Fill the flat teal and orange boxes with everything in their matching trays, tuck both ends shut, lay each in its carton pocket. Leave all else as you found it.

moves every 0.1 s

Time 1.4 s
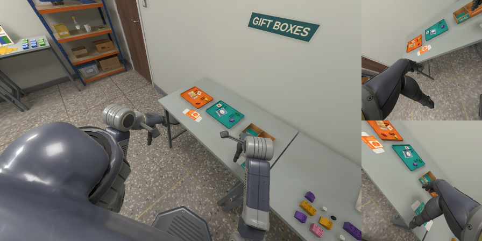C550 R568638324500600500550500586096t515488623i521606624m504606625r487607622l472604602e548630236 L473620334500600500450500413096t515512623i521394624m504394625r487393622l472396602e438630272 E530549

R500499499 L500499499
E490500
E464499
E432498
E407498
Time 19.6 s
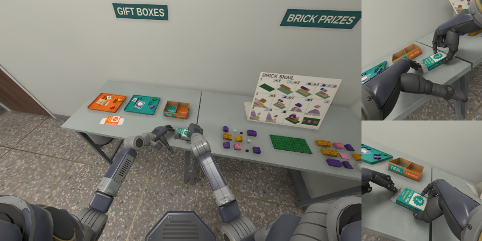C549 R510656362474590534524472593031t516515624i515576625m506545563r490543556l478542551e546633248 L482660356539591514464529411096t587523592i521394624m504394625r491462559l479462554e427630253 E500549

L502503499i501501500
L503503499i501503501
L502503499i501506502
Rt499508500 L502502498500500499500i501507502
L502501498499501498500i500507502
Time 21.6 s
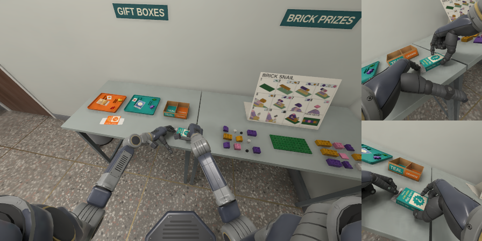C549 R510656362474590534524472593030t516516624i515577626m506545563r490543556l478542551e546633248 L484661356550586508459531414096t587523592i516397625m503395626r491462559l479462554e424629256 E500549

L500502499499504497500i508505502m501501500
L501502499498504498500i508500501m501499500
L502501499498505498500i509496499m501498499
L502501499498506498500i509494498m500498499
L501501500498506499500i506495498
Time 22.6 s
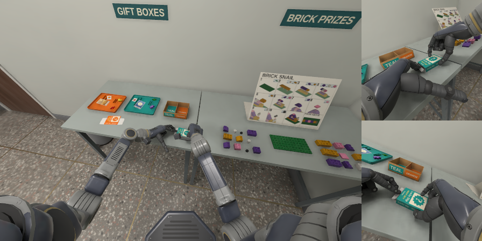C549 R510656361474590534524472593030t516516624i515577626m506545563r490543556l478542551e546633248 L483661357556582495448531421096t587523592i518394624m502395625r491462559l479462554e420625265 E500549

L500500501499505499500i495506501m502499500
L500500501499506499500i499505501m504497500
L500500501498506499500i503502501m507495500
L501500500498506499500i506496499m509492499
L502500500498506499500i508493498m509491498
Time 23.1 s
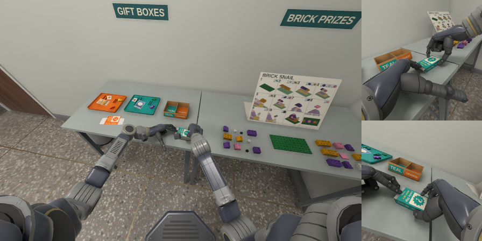C549 R510656361474590534524472593030t516516624i515577626m506545563r490543556l478542551e547633248 L483660357558581488441532425096t587523592i523394624m507392626r491462559l479462554e419622270 E500549

L501500500498506499500i506494497m506492498
L502499500499506499500i502495498m500495499
L502498500499504499500i496497499m493502500
L503498499498502499500i491500500m491507501
Rt502508499i501488498 L503498499498501499500i495504502m492510501
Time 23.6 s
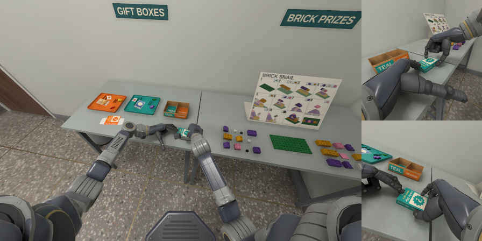C549 R510656361474590534524472593030t516516624i515577626m506545563r490543556l478542551e546633248 L483660357559579482437531429096t587523592i521389622m503393625r491462559l479462554e419620275 E500549

L502497499499501498500i498506502m497506501
L503498499498501498500i501509503m501500500
L504499499498501498500i501508503m503497500
L503500498i502504502m503497500
L502500497499499500500i502499500m504496500e497500498
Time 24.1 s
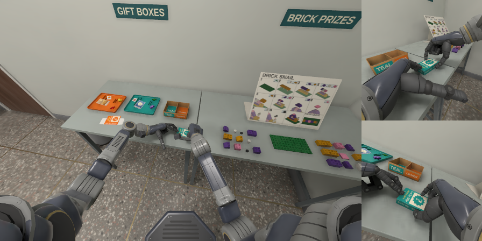C549 R510656361474590535524471593030t516516624i515576626m506545563r490543556l478542551e547633247 L485659357562576480438531428096t587523592i522399626m502396626r491462559l479462554e420619276 E500549

L500497495501494503500i501495498m506493499e494505486
L495493495503489505500i499493497m507492498e494509475
L488490498504486505500i498493497m506493498e495510472
L484491501504486505500i499496499m500500499e497508475
Rt499509499 L487495501502490503500m496504501e499506484
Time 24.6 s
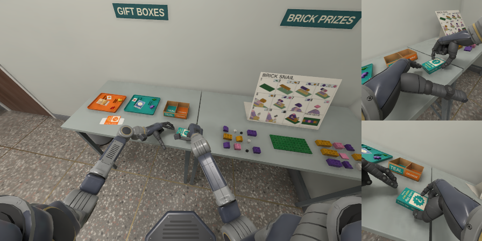C549 R510656361474590535524471593030t517516624i515576626m506545563r490543556l478542551e547634248 L479656357558582497452531418096t587523592i521394624m508389624r491462559l479462554e417624265 E500549

L492498501501494501500i500499500m495505502e500503492
L497499500
Lm499502500
hold
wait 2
Lt499500500
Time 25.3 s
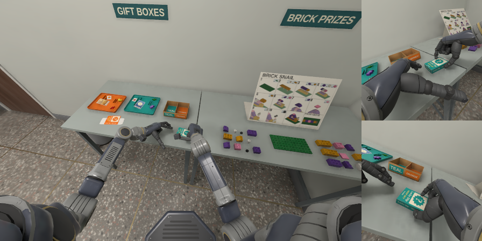C549 R510655361474590535524471593030t516516624i514576626m506545563r490543556l478542551e547633248 L478656358558582499455531416096t587523592i521395625m504394625r491462559l479462554e417624262 E500549

Lt490501508
Lt469498521i502499499r500499501l500500501
Lt451494526m501500500r500500502
Lt447489521i502498499m502500500r500499504l500500502
Lr500499504l500499504
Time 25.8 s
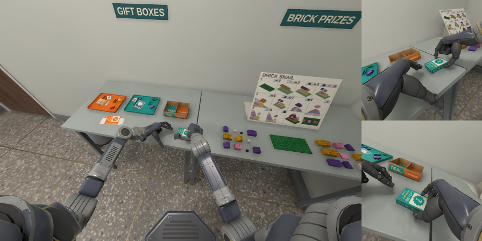C549 R510655361474590535524471593030t516516624i514576626m506545563r490543556l478542551e547633248 L478656358558582499455531417096t531517621i523398626m506394625r491462562l479462556e417624263 E500549

Lt483494504i501496499
Lt491497501
Lt493499500r500499501
R500499499 Lr500499501
Lt497500500r500499501
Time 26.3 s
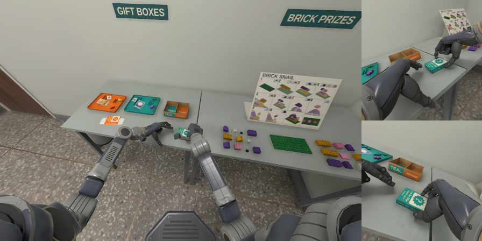C549 R510655361474590534524472593030t516516624i514576626m506545563r490543556l478542551e547633248 L478656358558582499455531416096t516512623i524395625m506394625r491460565l479461559e417624262 E500549

Lr499499502
R501500499
Rt501507500i501491499 Lt500495502i500505501m500505501
R501501499t500502500i500497500 Lm500506500
Rt500499500i500501500 Li500504500
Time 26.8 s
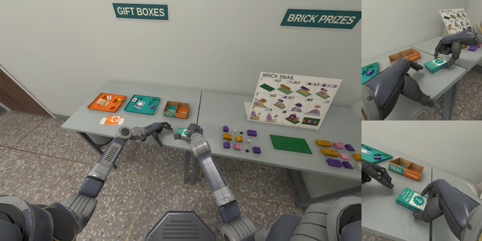C549 R510655361474590534524472593031t516515624i514577626m506545563r490543556l478542551e547633248 L478656358558582499454531416094t515510624i523403627m506399625r490460566l479461559e417624262 E500549

Rt500498500i500502500 Lt500502500m500504500
R501501500t500496500i500504500 Li501497498
Rt500495500i500504500 Li501496498
Rt499490500i500510500m500499505r500500503l500498503
Rt498488500i500507500m500498507r500499503l500499503 Li500496498
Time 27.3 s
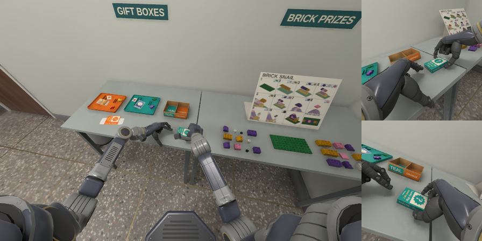C549 R510655362474590534524472593037t517513624i514585626m506544566r490542557l478541552e546633248 L478656358558582499455531416094t515512623i524405627m506401625r490460566l479461559e417624262 E500549

Rt498487500i501504500m500498507r500498507l501498506 Lt500491502i500493498m500502500
Rt498488500m500500506r500499503l501499503 Lt500482504i500498500m500507500r500500498l500500498
Rt497489499m500500504r500500502l501498503 Lt500496501i500497498m500499500r501500500l500500501
Rt497490499m500500503r500500502l501499503 Lm500498500l500500501
Rt497491499 Lt499499500i500498499m500501500r500500501
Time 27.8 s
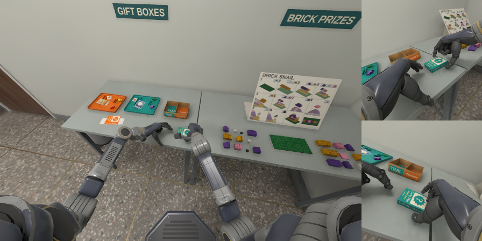C549 R510655362474590535524472593044t516506624i515587626m506543574r490541563l479539558e546633248 L478656358558582499454531416091t516509624i523402626m506403625r491460566l478461560e417624263 E500549

Rr500500502 Lt499488503i500500501m500508500r500500499l501500499
R501502498t497492499r500500502l500500501 Lt500479503i500506502m500512499r500500497l501500497
R501501498 Lt499495501i500501500m500495500r499500500l501500500
R500500499t496494499 Lt499496500i500499499m500491500r500500501l500500501
R501495499t497496500r500499501 Lt498497499r500500502
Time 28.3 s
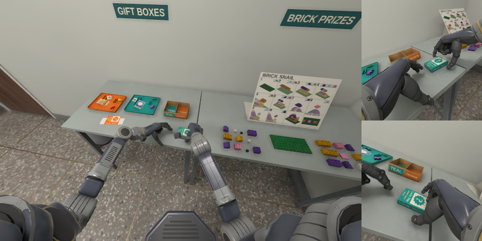C549 R510654362474590534524472593049t514501624i515587626m506543574r490541565l479539559e546633248 L478656358557582499454531416090t516508624i523402626m506403625r490460566l479461559e417624263 E500549

R501489499t498498500 L503497501500499500500
R500482499t500504501 L513486504497496505500t498494500
R501477499t502507501 L526475507494493510500t498493501
R510476496t502507500 L541477511491490514500t499499501e505486538
R520477493 L551485515489488516500t500502501e519483551
